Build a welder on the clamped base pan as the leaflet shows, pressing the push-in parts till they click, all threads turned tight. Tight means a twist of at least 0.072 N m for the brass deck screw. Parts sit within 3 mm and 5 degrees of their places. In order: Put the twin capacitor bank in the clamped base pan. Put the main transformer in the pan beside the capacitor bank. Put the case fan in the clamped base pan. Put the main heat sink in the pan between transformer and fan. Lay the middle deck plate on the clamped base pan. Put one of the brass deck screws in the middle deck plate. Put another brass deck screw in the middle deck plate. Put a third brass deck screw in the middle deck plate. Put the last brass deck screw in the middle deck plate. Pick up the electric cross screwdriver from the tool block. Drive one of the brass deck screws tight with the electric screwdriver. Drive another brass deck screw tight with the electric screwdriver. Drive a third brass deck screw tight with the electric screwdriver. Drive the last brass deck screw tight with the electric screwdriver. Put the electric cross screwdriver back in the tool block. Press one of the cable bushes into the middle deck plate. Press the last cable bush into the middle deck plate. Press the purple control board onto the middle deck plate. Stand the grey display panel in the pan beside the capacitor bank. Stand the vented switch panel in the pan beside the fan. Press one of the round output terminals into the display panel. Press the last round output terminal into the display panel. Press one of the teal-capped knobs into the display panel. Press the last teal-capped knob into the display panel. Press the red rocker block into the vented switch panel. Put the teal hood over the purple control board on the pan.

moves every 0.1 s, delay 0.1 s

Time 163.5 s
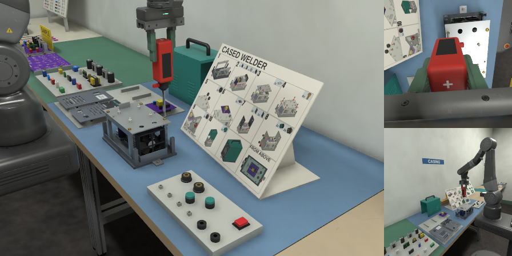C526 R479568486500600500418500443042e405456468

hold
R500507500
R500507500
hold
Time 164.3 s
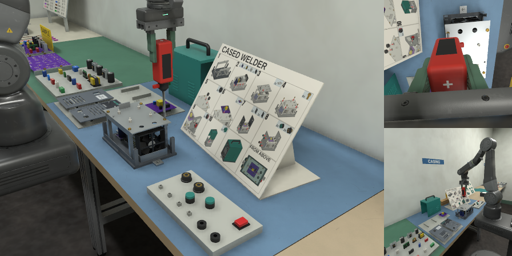C526 R479568486500600500418500443042e405456468

hold
hold
hold
hold
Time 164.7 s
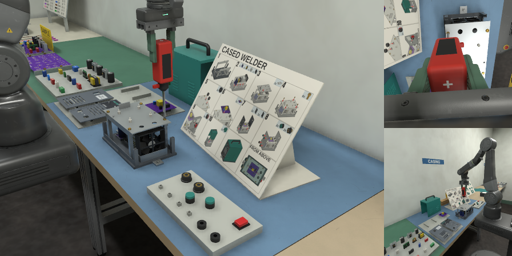C526 R479568486500600500419500441042e405456468

hold
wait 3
R500502500
R499496500500501500500
R499486501
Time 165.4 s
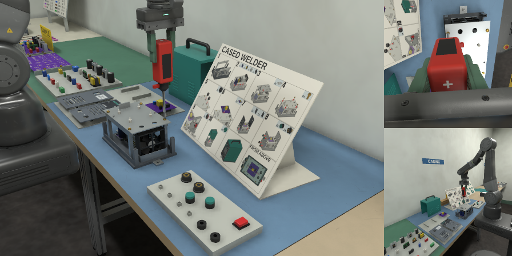C526 R479568486500600500419500442042e405456468

R498476505
R496470515500500500500
R492478526
R491492539
